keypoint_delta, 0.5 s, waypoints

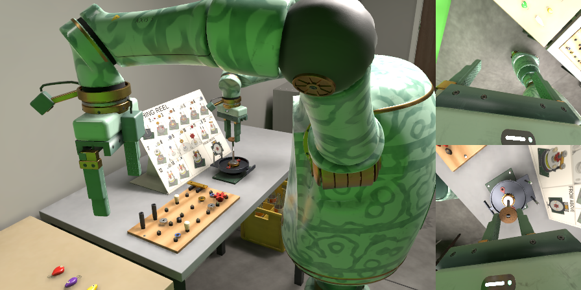R 34 519 1334, 1 100 1, -67 0 74, 36. L -157 269 511, 0 100 0, 17 0 99, 110. Base. Camera 670, -1 38 92, 100 4 0

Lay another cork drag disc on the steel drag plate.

R498512500497500507508500495 L500500500
